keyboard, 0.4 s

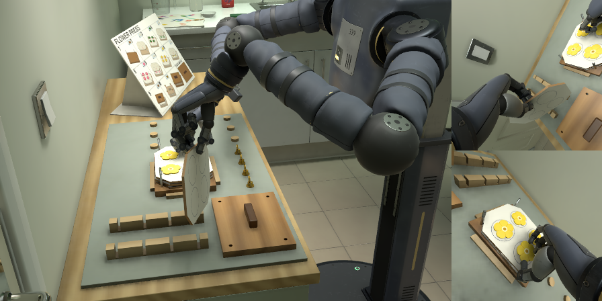R -103 580 1132, 0 100 0, -90 0 -44, 27, tips 16 18 107, 17 76 108, 6 43 69, -10 41 61, -21 40 55. L -73 424 845, -1 97 -25, 97 -5 -23, 0, tips 15 -39 125, 23 -55 125, 6 -54 126, -11 -43 56, -22 -42 51. Base. Camera 635, -1 46 89, 100 3 0

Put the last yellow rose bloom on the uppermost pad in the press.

R> f8 w1 k1 x4 L> x1 thumb -1 0 -1 middle 0 1 -1
